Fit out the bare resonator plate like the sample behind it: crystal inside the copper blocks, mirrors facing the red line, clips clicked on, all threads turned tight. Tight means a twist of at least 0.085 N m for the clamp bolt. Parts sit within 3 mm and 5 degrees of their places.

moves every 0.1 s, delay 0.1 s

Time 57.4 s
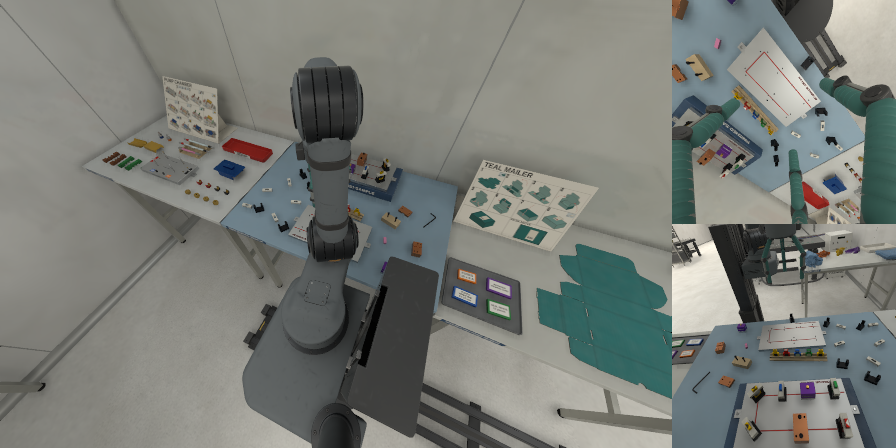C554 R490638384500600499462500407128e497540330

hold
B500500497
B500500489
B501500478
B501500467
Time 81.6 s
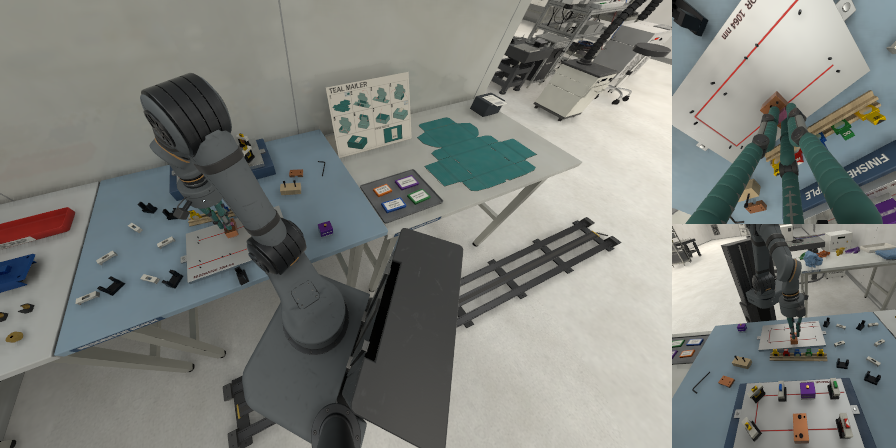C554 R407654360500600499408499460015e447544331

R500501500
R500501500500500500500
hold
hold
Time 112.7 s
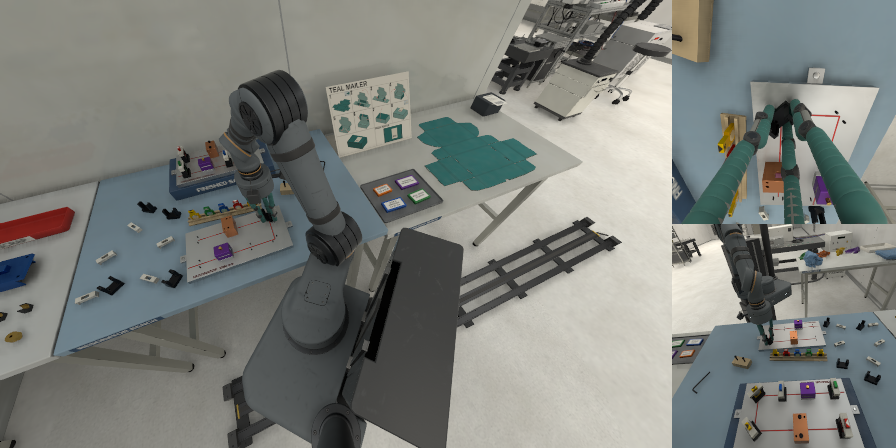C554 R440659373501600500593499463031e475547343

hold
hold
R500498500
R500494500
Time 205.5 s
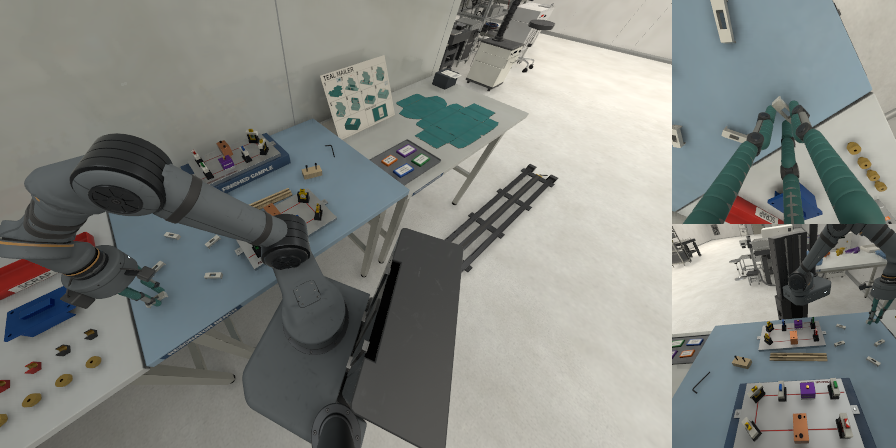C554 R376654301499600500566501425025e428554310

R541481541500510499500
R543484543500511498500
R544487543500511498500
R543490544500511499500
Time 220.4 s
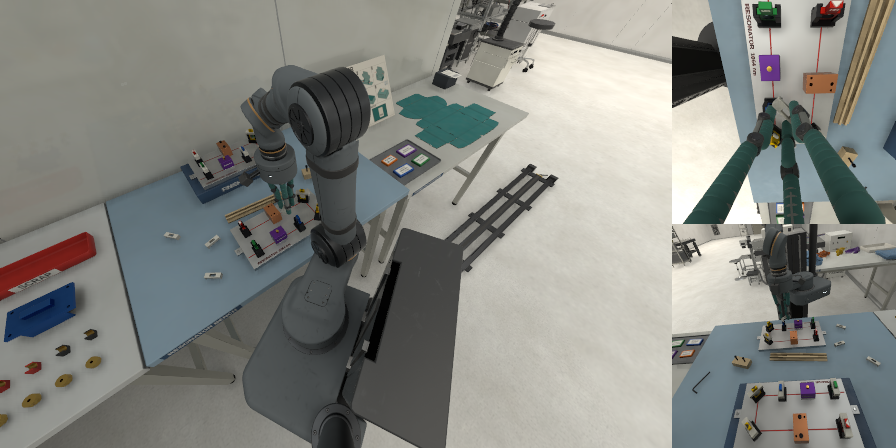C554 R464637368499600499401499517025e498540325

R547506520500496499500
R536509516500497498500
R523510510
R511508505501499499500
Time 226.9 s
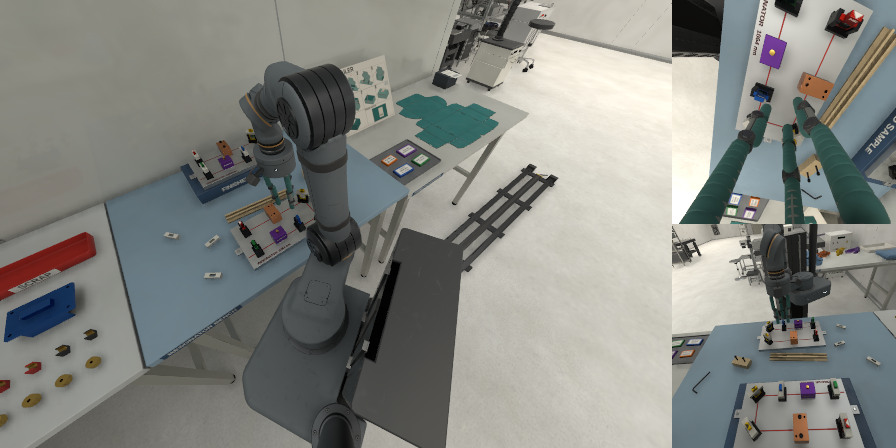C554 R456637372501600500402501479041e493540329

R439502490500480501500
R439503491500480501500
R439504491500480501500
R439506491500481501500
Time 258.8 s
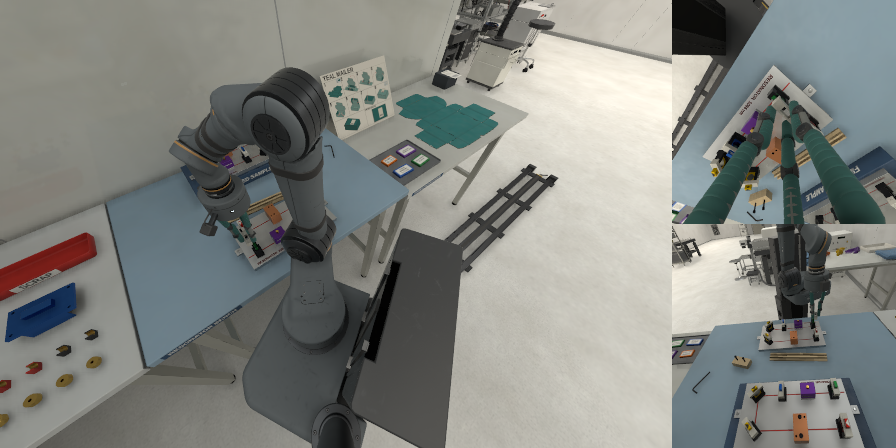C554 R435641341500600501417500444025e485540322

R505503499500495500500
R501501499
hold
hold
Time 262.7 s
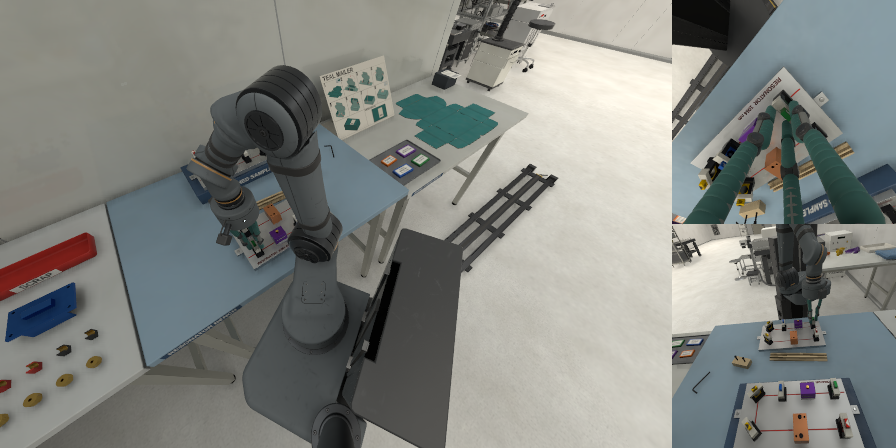C554 R437650341500600500420500440025e482540325

R500505500
R500502500
R500500500
hold
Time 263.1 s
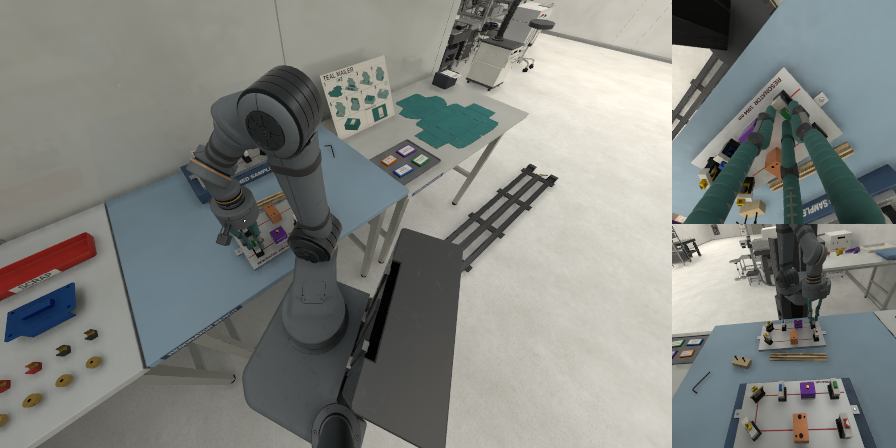C554 R437650340500600500420500440025e482540325

hold
R500500501500500500510
hold
R500500500
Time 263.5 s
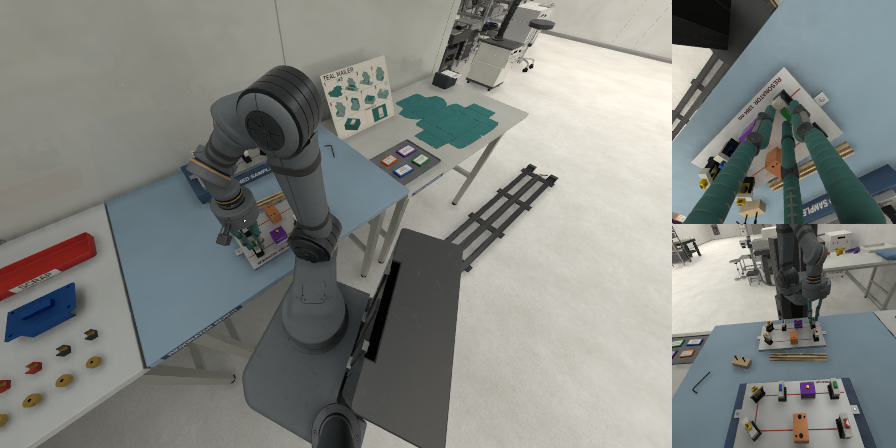C554 R437650340500600500420500440030e482540325

hold
R500499500
R500493500
R500485501
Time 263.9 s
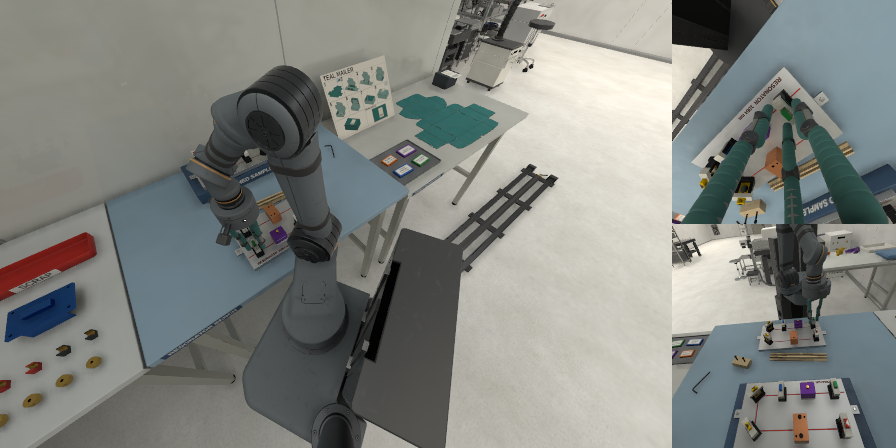C554 R437650340500600500420500440035e483540325

R503478506500499500500
R506475515500497500500
R511479532500495500500
R516485548500493499500
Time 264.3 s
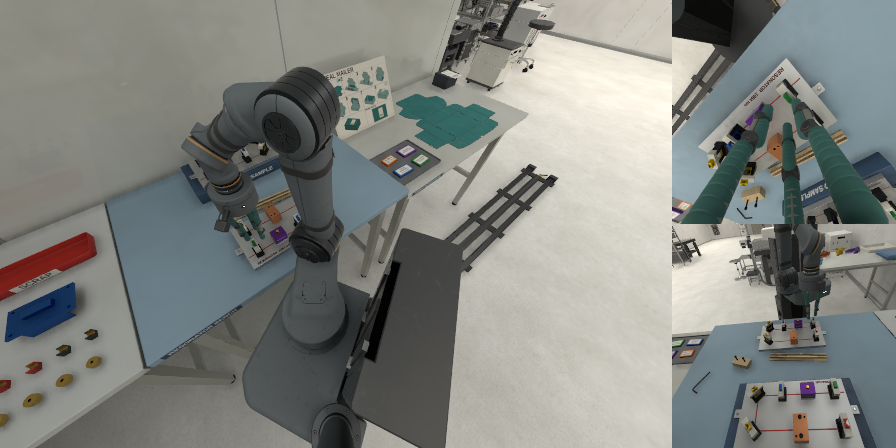C554 R439640345500600500422500437035e488540323

R520491558500491499500
R522496562500490499500
R523499563501490500500e496507530
R522502564502490500500e497510534
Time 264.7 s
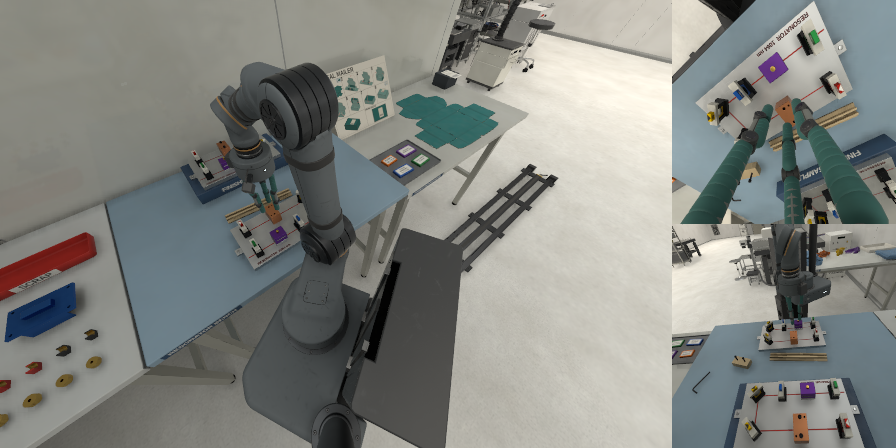C554 R447636371500600499432499427035e487540330

R522504564502490500500e496512537
R522506563501490500500e496515540
R522507564501490499500e497519542
R522508564502490499500
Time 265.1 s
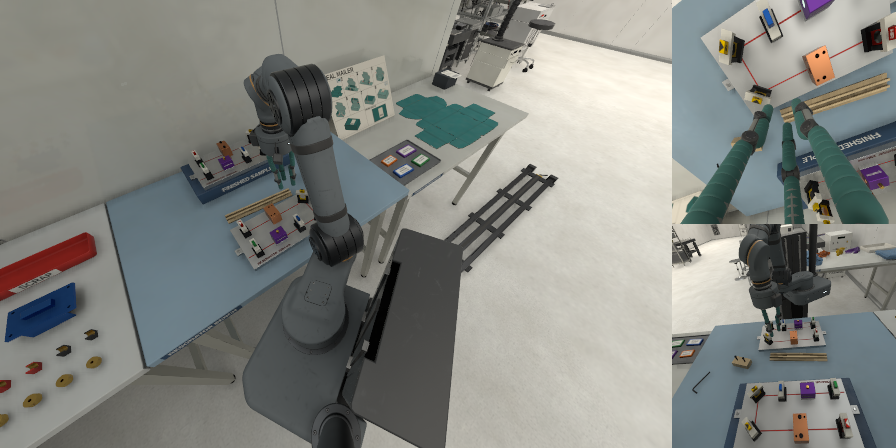C554 R457638399500600498444499417035e486546347

R522510563502490500500
R521511561502490500500
R518511552502492500500
R514511540502494500500
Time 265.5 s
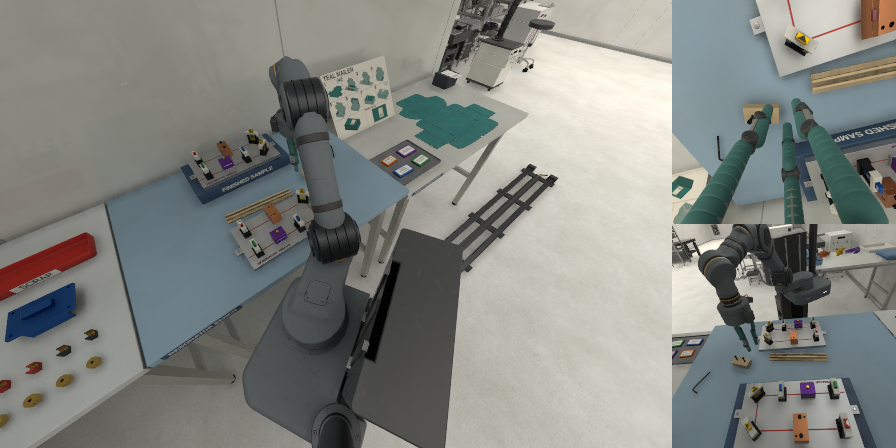C554 R466642425500600499457499410035e484558367

R509509525502496500500
R504506513
R501503505
hold
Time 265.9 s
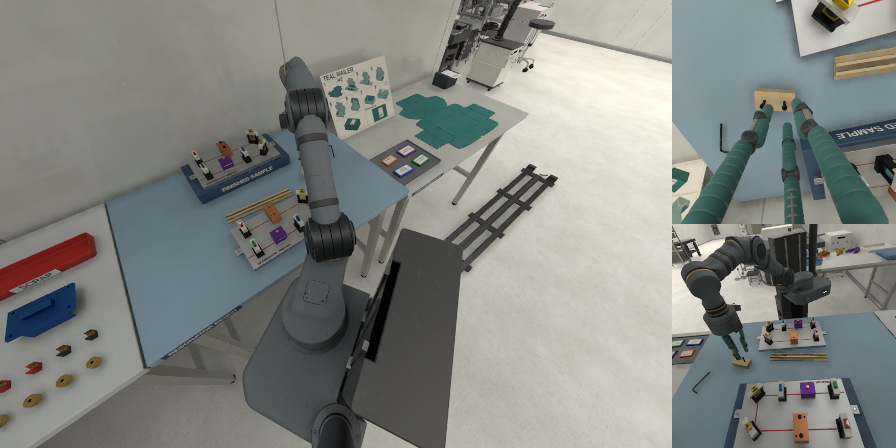C554 R469646434500600499461499408035e484566377

hold
hold
hold
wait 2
R499505500500500500487
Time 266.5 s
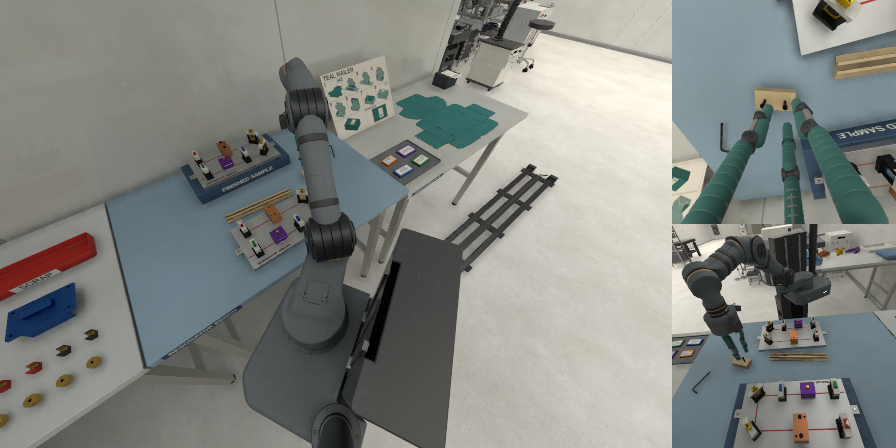C554 R469646434500600500461500408035e484566376

R498510500
R498515501
R499516501
R500513500
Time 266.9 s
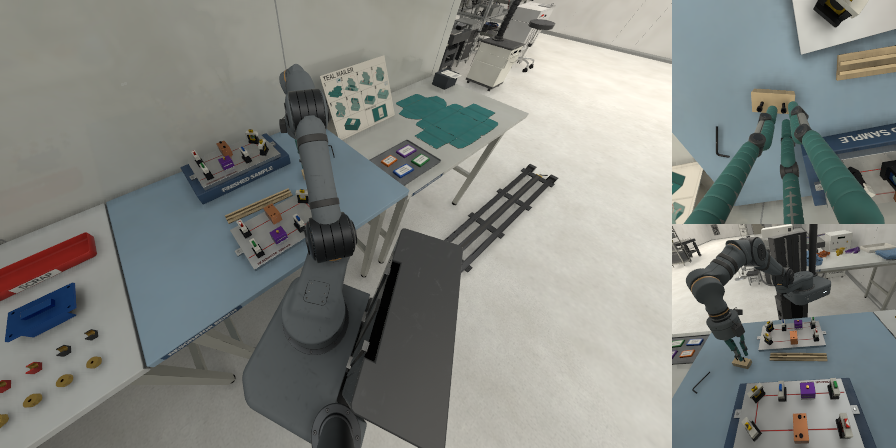C554 R468651435500600500461500408022e484567377

R500508500
hold
hold
hold
R501500500500500500478
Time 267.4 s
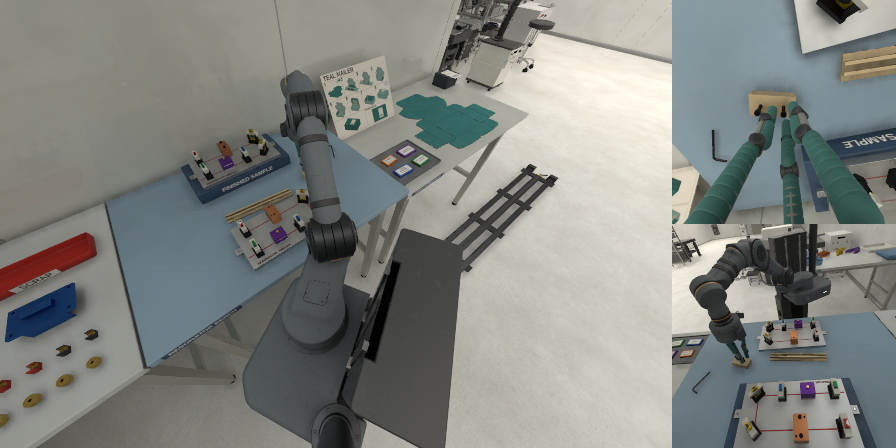C554 R468654435500600500461500408022e484568378

hold
R500500500
hold
hold
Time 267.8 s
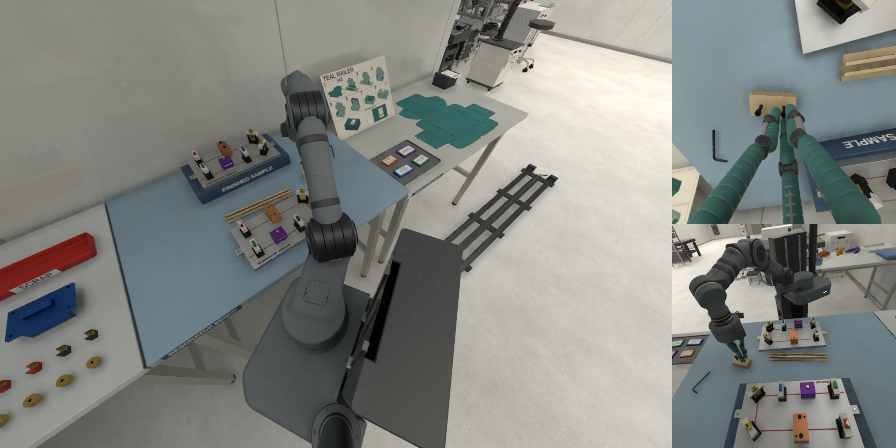C554 R468654435500600500461500408009e484568378

hold
hold
hold
R500499500
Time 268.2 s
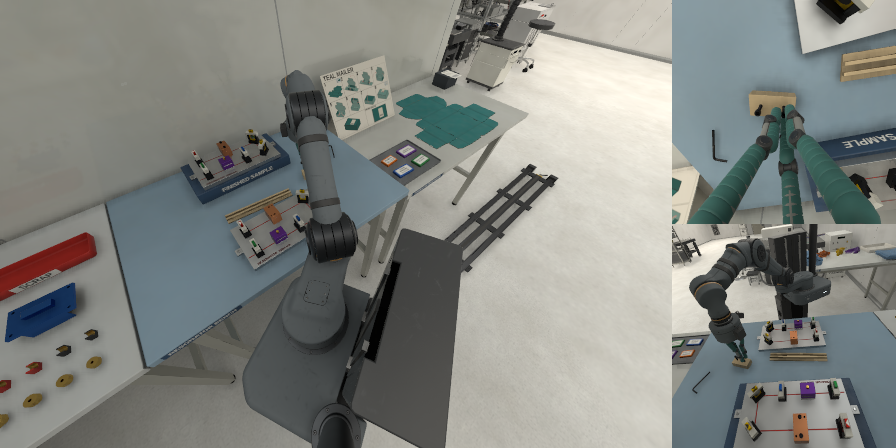C554 R468654435500600500461500408008e484568378

R500493500
R500486499500499500500
R500480498500498500500
R498475494500495500500
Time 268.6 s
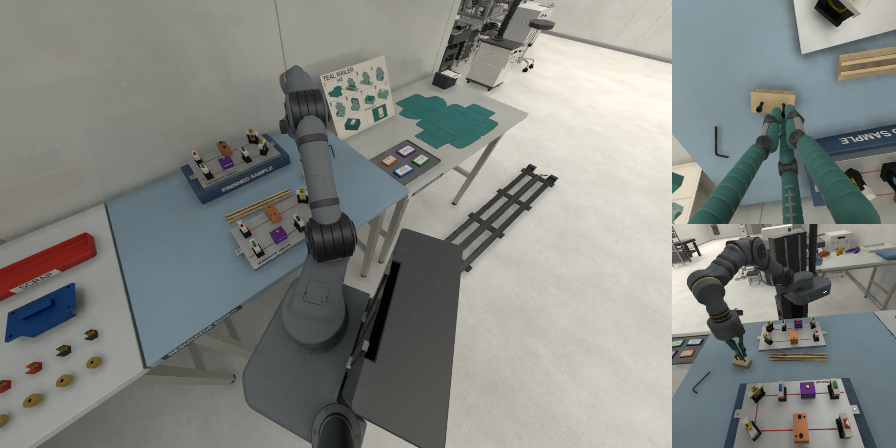C554 R468650434500600500462500408008e484567377

R493473481500483499500
R488473466500469499500
R484478454499460499500e503474464
R482484449499454499500
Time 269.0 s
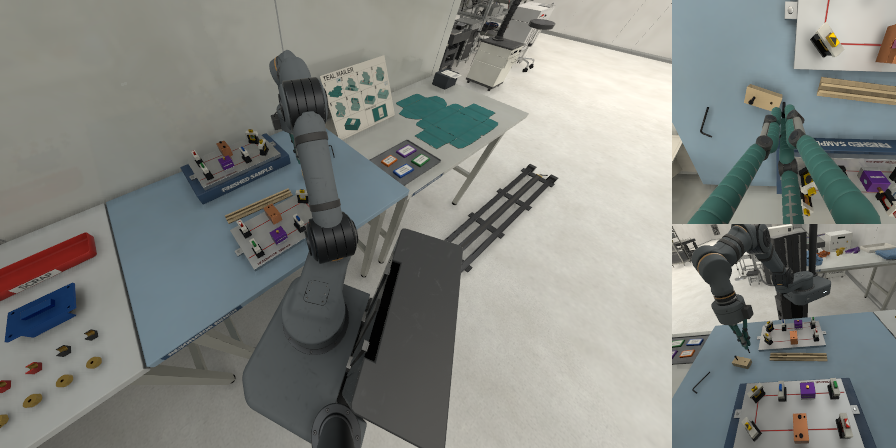C554 R465638424500600502495502400008e484559368

R482490448499452499500
R482493448498452500500
R481496447498452500500
R481498448499452499500
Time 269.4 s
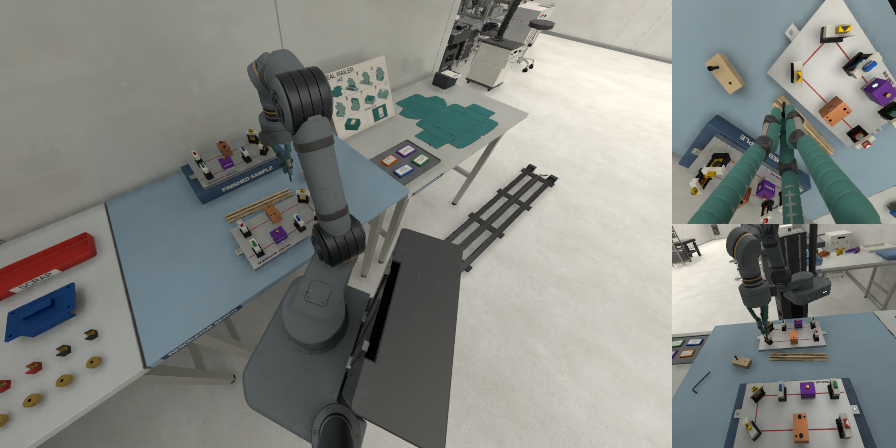C554 R457633401500600502563502422008e486548351

R482500448499453499500
R482501450498455499500
R485503458498462500500
R489504469499470500500
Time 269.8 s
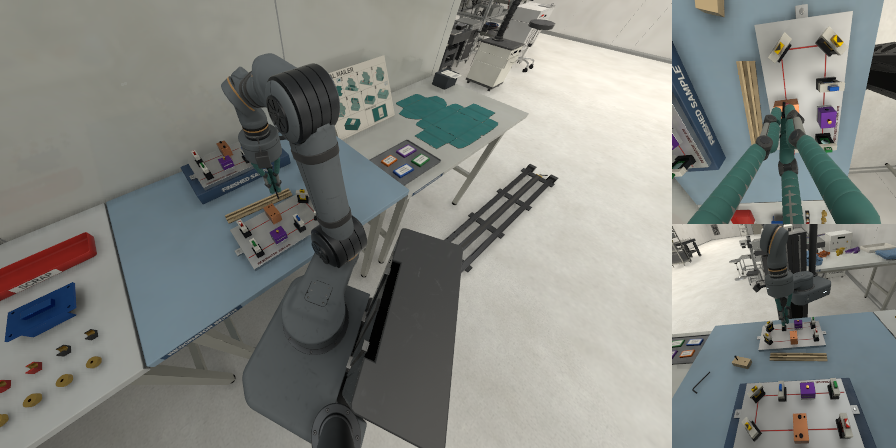C554 R449632379500600501598500480008e488543337

R493505480499481500500
R496504489499490500500
hold
hold
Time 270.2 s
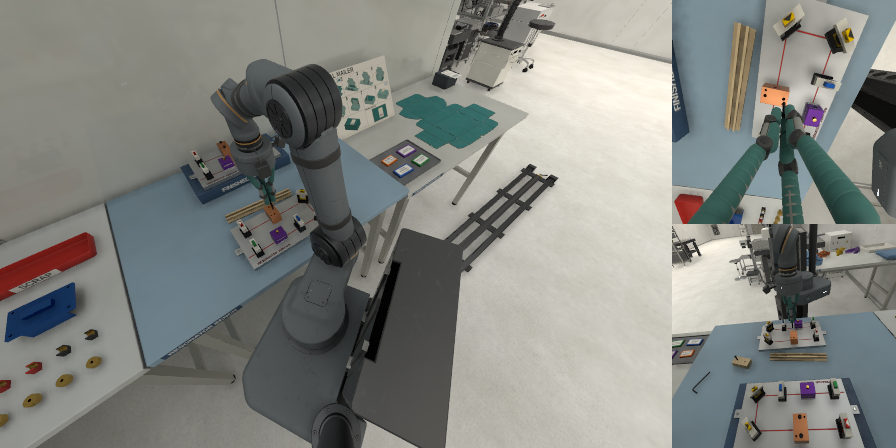C554 R446634371500600500600500506008e489542332

R500500500
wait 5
R500501500
R500502501
R500504501
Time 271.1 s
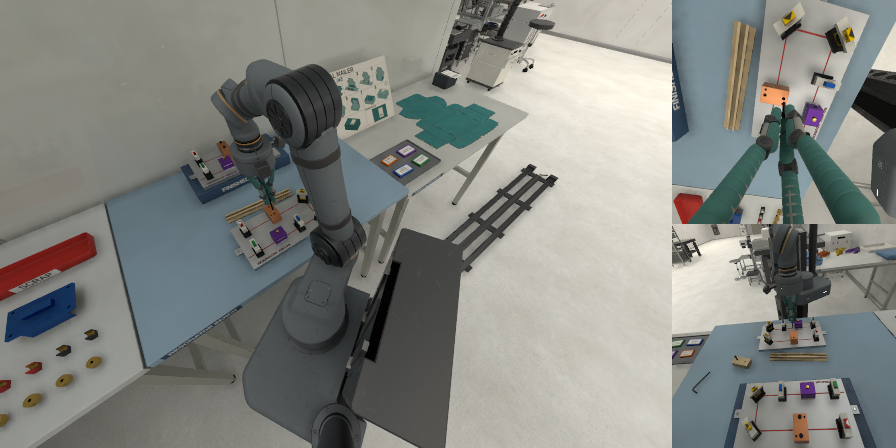C554 R446634371500600500600500505008e489542332

R499505501499500499500
R499506500
R500506500500501500500
R500505500
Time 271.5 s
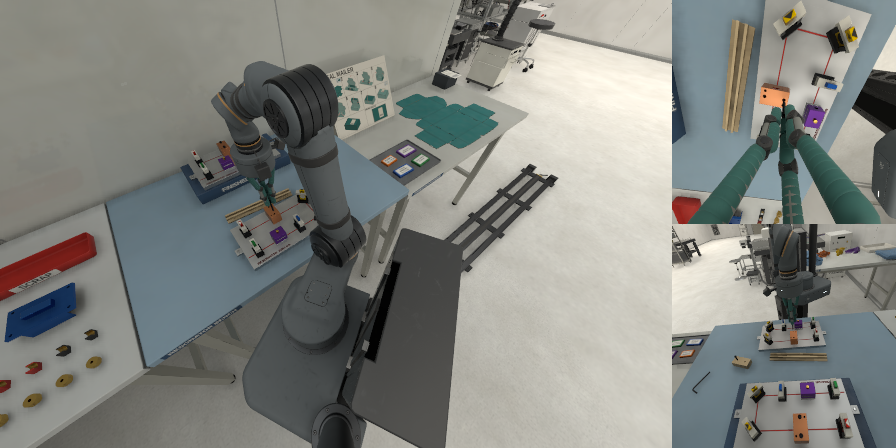C554 R446637372501600499600499505008e487542334

R500505500500500500500
R500506500
R500506500
R500505500
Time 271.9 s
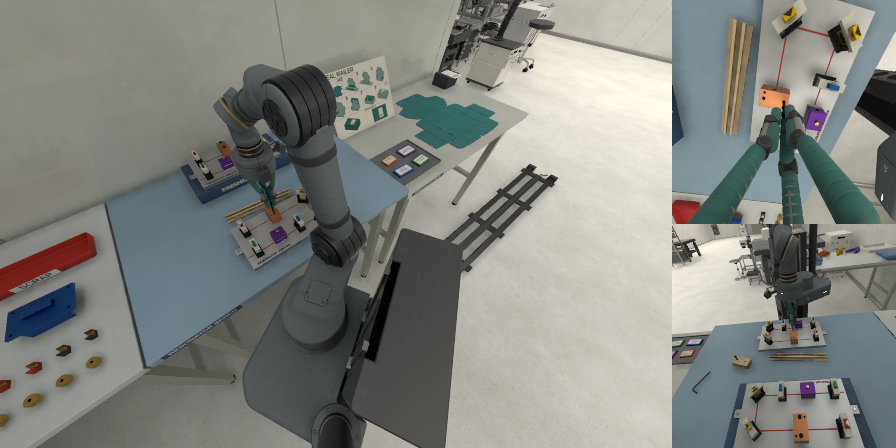C554 R446639372501600499600499505008e487543334

R500505500
R500505500
R500505500
R500505500
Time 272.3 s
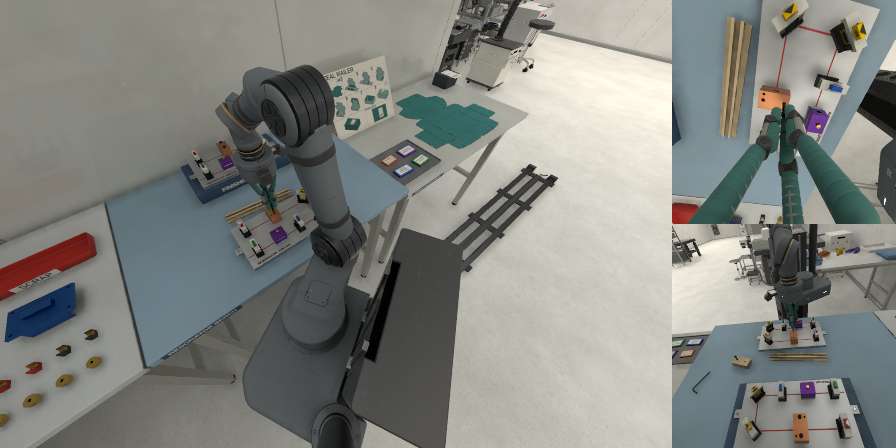C554 R446642372501600499600499505008e486543335

R500505500
R500505500
R500505500
R500505500
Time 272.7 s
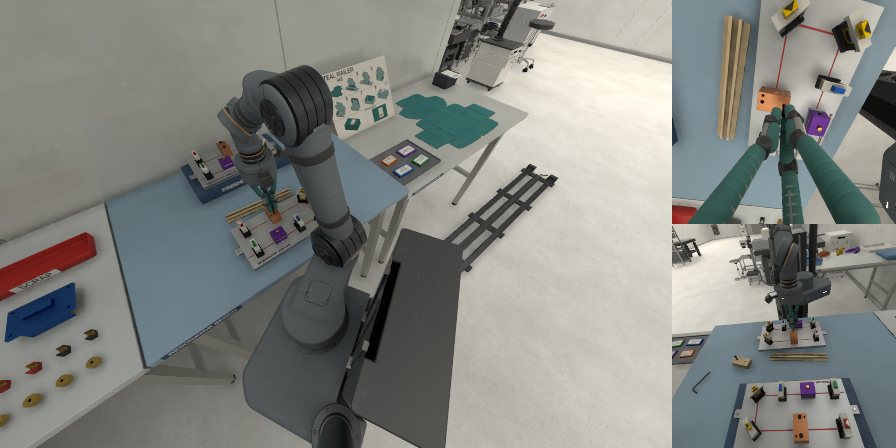C554 R446644372501600499600499505008e485543336

R500506500
R500506500
R500505500
R500504500
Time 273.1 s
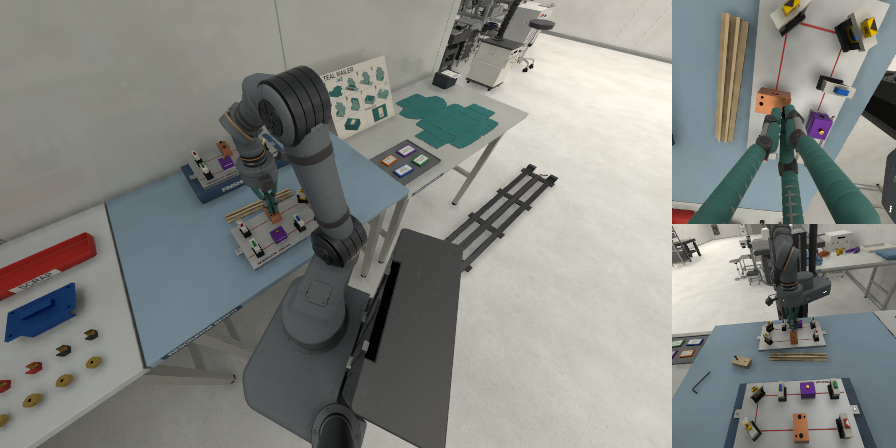C554 R446646372501600499600499505008e484544337

R500505500
R500505500
R500505500
R500505500e500504503
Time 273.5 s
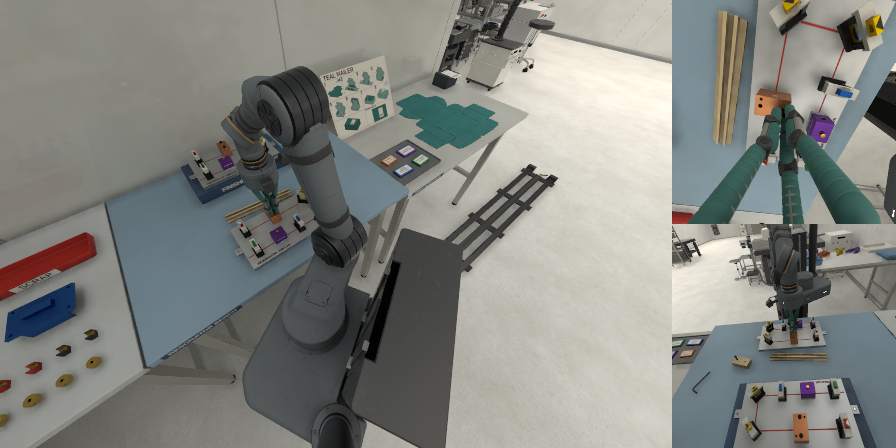C554 R446649372501600499600499505008e484544337

R500505500
hold
hold
hold
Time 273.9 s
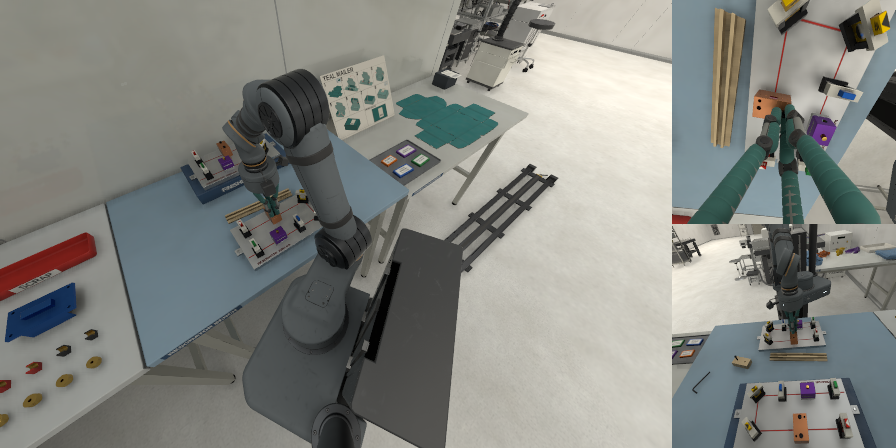C554 R446651372501600499600499505008e484545338

hold
R500500501500523500500
R499500501500547500500
R499500501501554500500
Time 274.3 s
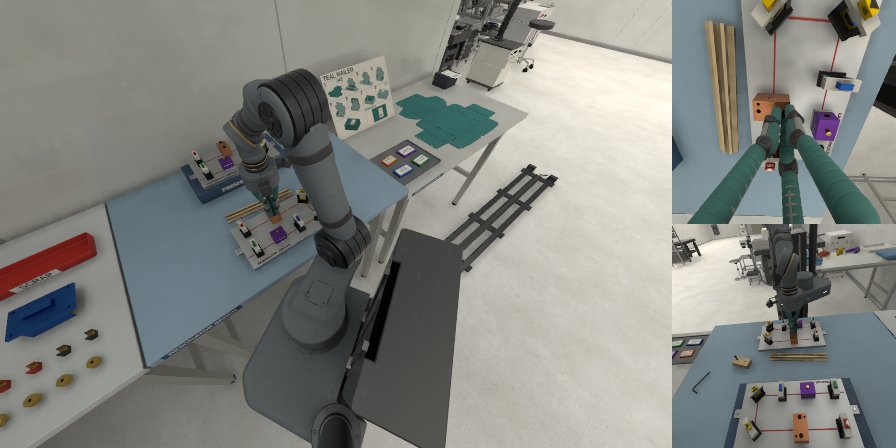C554 R446651372501600499598499480008e484545338

R499500501501554500500
R499500501500554501500
R499500501500555501500
R499500501500555501500e502501500
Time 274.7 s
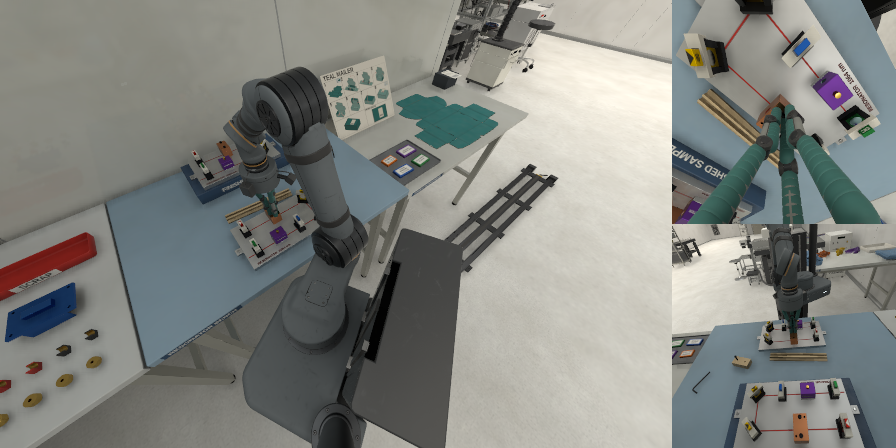C554 R446651372500600500551500414008e483544338

R499500501500554501500
R499500501500554501500
R499500501500554500500
R499500501500554500500
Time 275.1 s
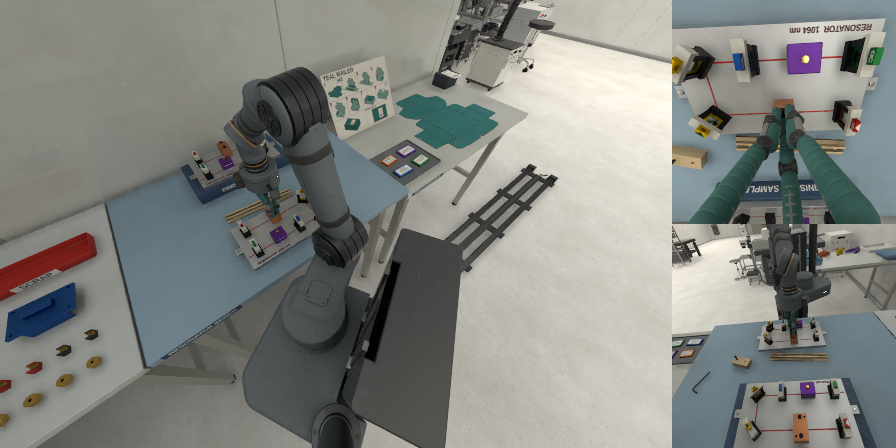C554 R446651372500600500470500405008e484544338

R499500501500555501500
R499500501500555501500
R499500501500554501500
R499500501500554501500e501501500
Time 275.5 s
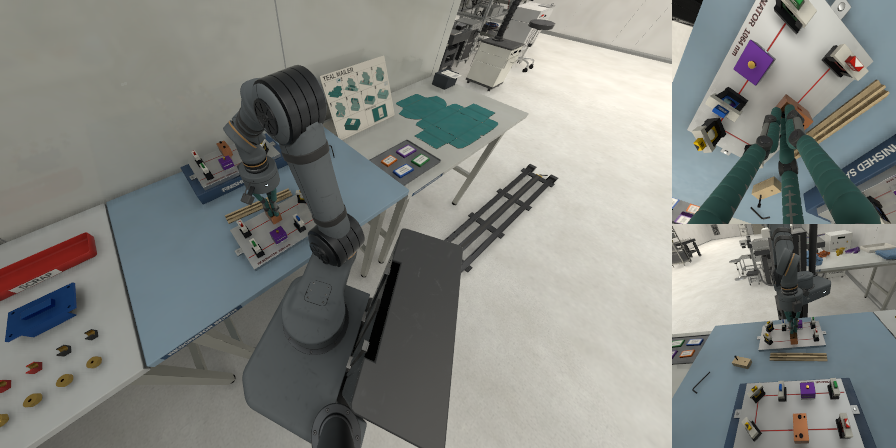C554 R446651372500600500409500459008e483544338

R499500501500554500500
R499500501500554501500
R499500501500555501500
R499500501500555501500
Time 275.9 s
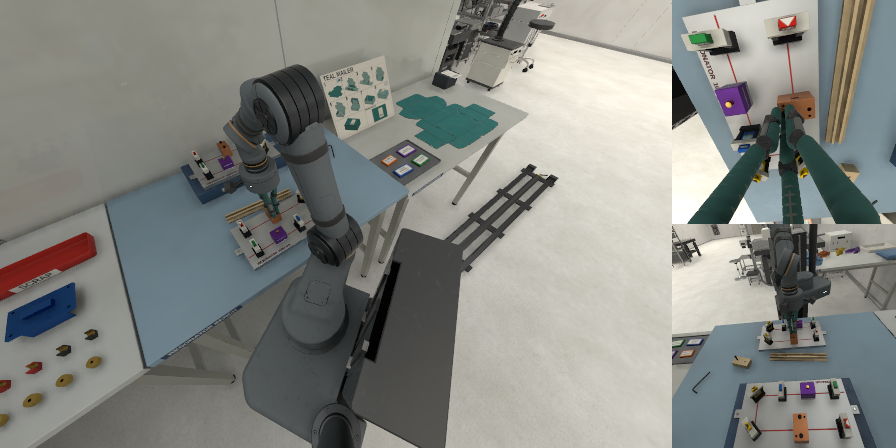C554 R446651372500600500408500540008e483544337

R499500501500554500500
R499500501500554500500e500501501
R499500501500554501500
R500500501500554501500
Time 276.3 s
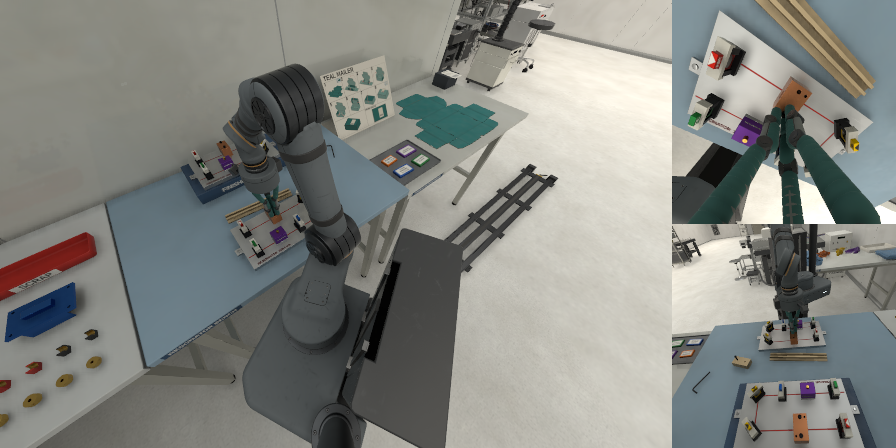C554 R446651372501600500469500595008e482543337

R499501501500555500500
R499501501500555500500
R499501501500550501500
R499501501500531500500
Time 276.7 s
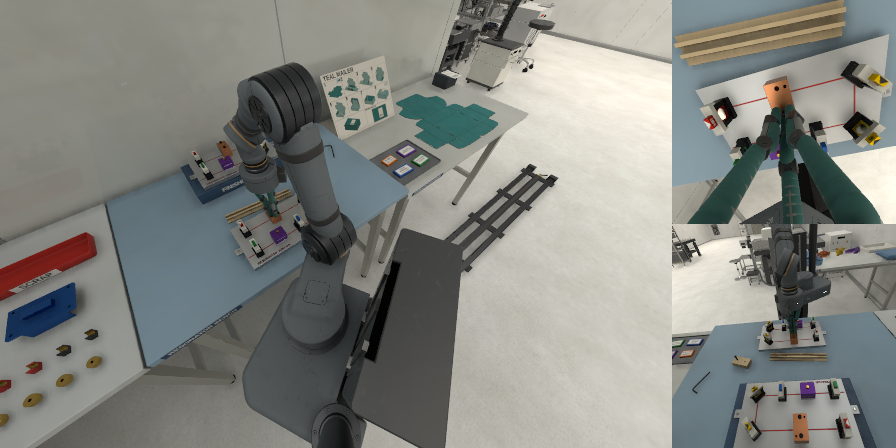C554 R446651372500600500549500587008e481543337

hold
R499501501500501500500
hold
R500500500500500500500
hold
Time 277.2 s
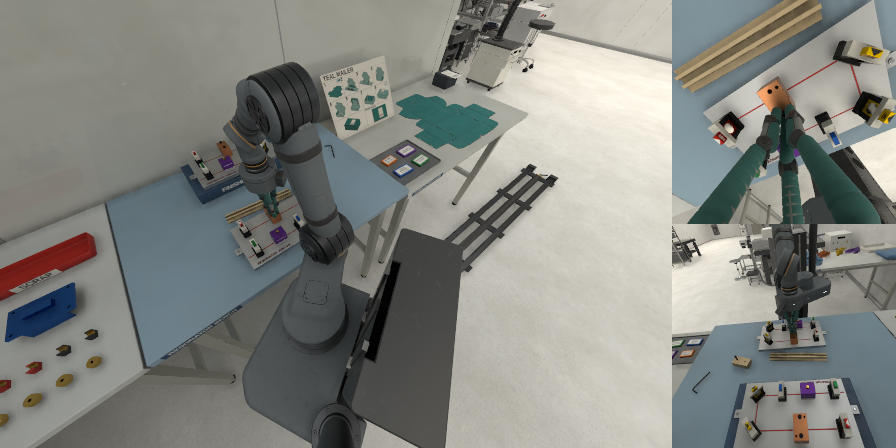C554 R446651372500600500564500576008e481542337

hold
hold
R499500501500475500510
R499500501500451500509
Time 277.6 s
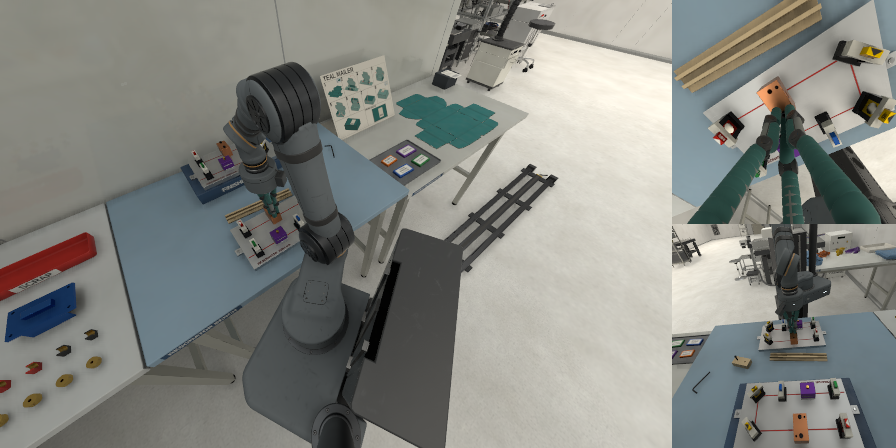C554 R446651372500600500560500580008e481542337

R500498501500444500500
R500497500500443500500
R500498500500443500500
R500499500500444500500
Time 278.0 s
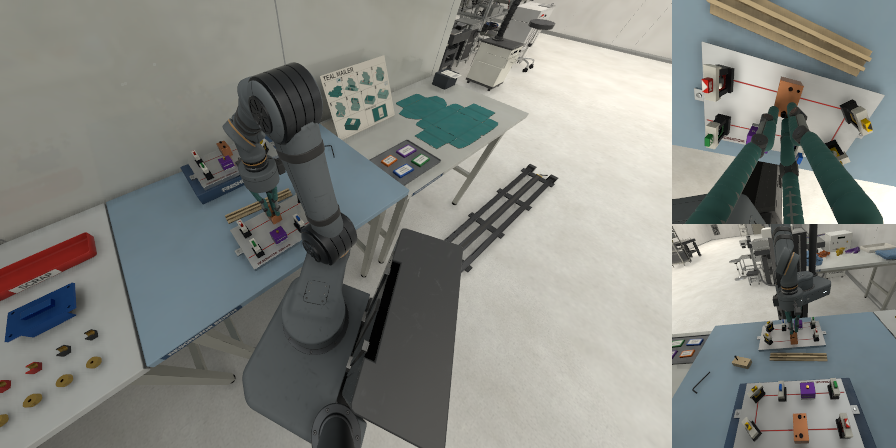C554 R446650372500600500479500598017e481543337

R500499500500444500500
R500499500500443500500
R501499500500443500500
R501500500500443500500
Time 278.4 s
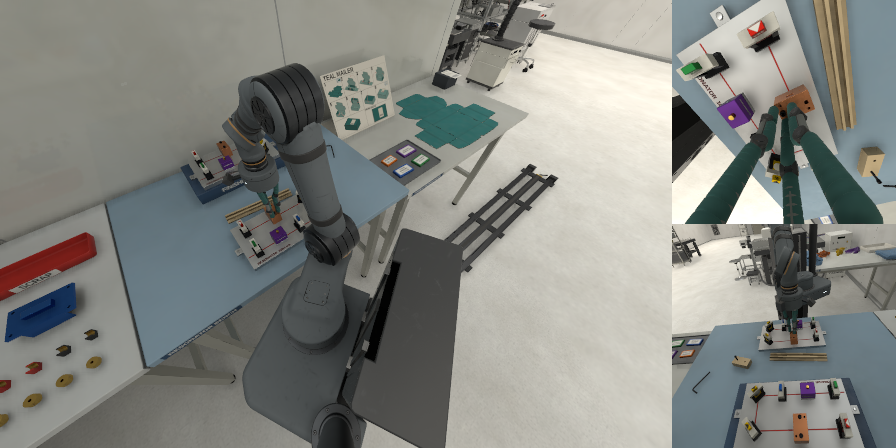C554 R446650372500600500412500547017e482543337

R500500500501443500500
R499500500501444500500
R500500500500444500500
R500500500500443500500e504503502
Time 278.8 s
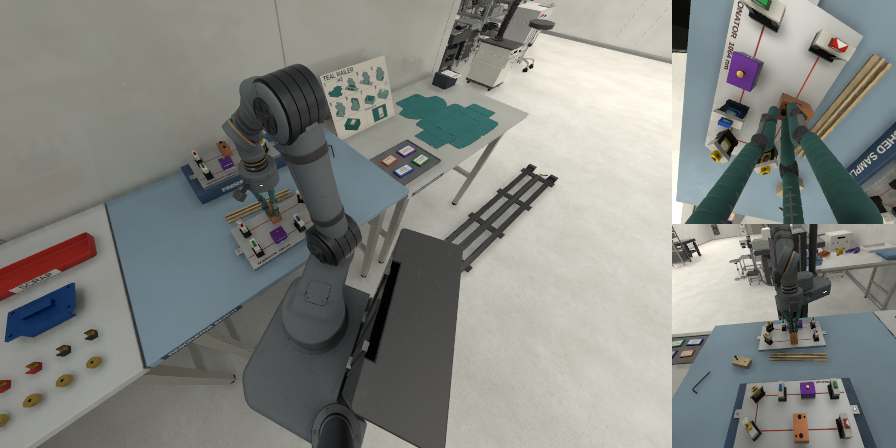C554 R446649372500600501407500462017e483543337

R500500500500443500500
R501500500500444500500
R500500500500444499500
R499500500500443499500
